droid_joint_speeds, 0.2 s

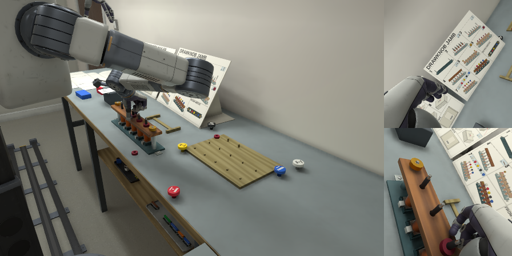R joints 66 27 -102 123 20 -74 79, 405 16 77, 4 1 -100, 88 48 4, 21, tips 17 21 107, 18 72 108, 7 44 69, -10 41 60, -22 40 55. L joints 94 74 -64 96 105 -85 -14, 511 377 432, 0 0 -100, -77 64 0, 96, tips 15 12 123, 21 -106 124, 4 -106 125, -13 -107 122, -28 -104 102. Torso joints 807. Base. Camera -201 -862 509, 67 61 -42, 68 -74 -1

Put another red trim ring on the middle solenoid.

[0.08, 0.01, 0.08, 0.10, 0.13, -0.09, -0.03, 0.79, 0.000, 0.000, 0.000, 0.000, 0.000, 0.000, 0.000, -0.002, 0.016, 0.000, -0.002, 0.011, 0.002, -0.002, 0.009, 0.00, 0.00, 0.00, 0.00, 0.00, 0.00, 0.00, 0.00, 0.000, 0.000, 0.000, 0.000, 0.000, 0.000, 0.000, 0.000, 0.000, 0.000, 0.000, 0.000, 0.000, 0.000, 0.000, 0.000, 0.000, 0.000, 0.00]
